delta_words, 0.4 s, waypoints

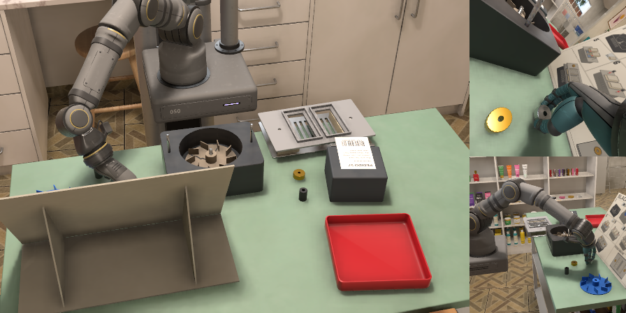R -238 951 998, 0 100 0, 85 0 -52, 25, tips 13 19 105, 20 56 105, 5 57 105. Base. Camera 1748, 0 64 77, 100 0 0

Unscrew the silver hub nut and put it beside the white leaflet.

R down 1 tipaway 0 close 14t501507499i500497499m500497499
